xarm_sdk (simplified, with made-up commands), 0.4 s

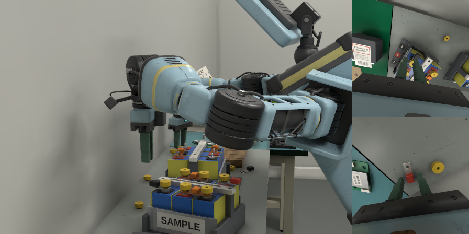R 690 -407 22, 5 -1 -100, 24 97 0, 36. L 456 404 203, 0 0 -100, 18 -98 0, 16. Base. Camera -34 1432 511, 37 -91 -18, -93 -37 -2
right.set_servo_cartesian([690.1, -406.7, 21.9, 179.8, 2.9, 166.2])
right.set_gripper_position(274)
left.set_servo_cartesian([455.7, 404.0, 203.0, 179.9, -0.2, 10.6])
left.set_gripper_position(123)
base.move(0.0, 0.0, 0.0)

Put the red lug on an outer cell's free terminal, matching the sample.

right.set_servo_cartesian([690.0, -406.7, 15.9, 179.8, 3.0, 166.1])
left.set_servo_cartesian([455.6, 404.0, 202.6, 179.9, -0.2, 10.6])
base.move(-0.1, 0.0, 0.0)
